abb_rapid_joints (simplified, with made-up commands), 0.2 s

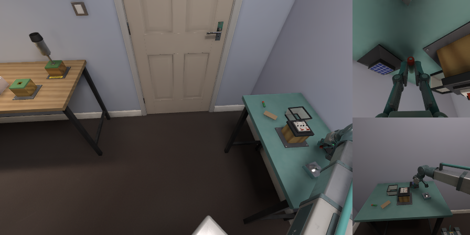R joints 1 85 143 115 5 -62 -14, 857 9 69, 40 8 -91, -20 98 -1, 13. Torso joints 650. Base. Camera 8 225 834, 43 45 -78, 72 -69 0
MoveAbsJ [0.7,85.0,143.3,115.4,5.3,-61.5,-13.9], v10, fine, tool0;
g_MoveTo 13.3;
Set_torso [650.0];
Set_base [0.0,0.0,0.0];

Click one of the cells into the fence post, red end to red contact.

MoveAbsJ [0.4,89.3,140.4,112.8,9.6,-68.0,-25.2], v300, fine, tool0;
g_MoveTo 0.3;
Set_base [-0.2,0.2,0.0];
